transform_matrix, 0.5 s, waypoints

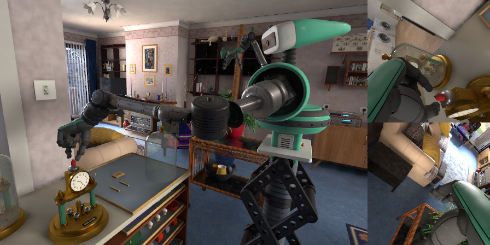R 380 -427 1402, -1 -1 -100, 100 -1 -1, 96, tips 15 -12 123, 21 106 124, 4 106 125, -13 107 122, -28 104 102. L 560 600 1064, -3 29 -96, -99 -15 -2, 10, tips 16 -29 124, 15 -65 125, 7 -43 72, -10 -41 64, -22 -39 58. Base. Camera -65 957 1332, 49 -84 -22, -86 -51 4
right matrix: 0.012 1.000 -0.006 0.380 1.000 -0.012 -0.010 -0.427 -0.010 -0.006 -1.000 1.402; gripper: 0.096; thumb: 0.015 -0.012 0.123; index: 0.021 0.106 0.124; middle: 0.004 0.106 0.125; ring: -0.013 0.107 0.122; little: -0.028 0.104 0.102
left matrix: 0.148 -0.989 -0.027 0.560 -0.944 -0.149 0.294 0.600 -0.294 -0.018 -0.956 1.064; gripper: 0.010; thumb: 0.016 -0.029 0.124; index: 0.015 -0.065 0.125; middle: 0.007 -0.043 0.072; ring: -0.010 -0.041 0.064; little: -0.022 -0.039 0.058
base: 0.000 0.000 0.000

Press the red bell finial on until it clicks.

right matrix: 0.012 1.000 -0.006 0.380 1.000 -0.012 -0.011 -0.426 -0.011 -0.006 -1.000 1.402
left matrix: 0.183 -0.961 0.208 0.558 -0.982 -0.168 0.088 0.603 -0.049 -0.220 -0.974 1.074; gripper: 0.012; thumb: 0.015 -0.028 0.124; middle: 0.006 -0.043 0.074; ring: -0.010 -0.040 0.065; little: -0.021 -0.039 0.059
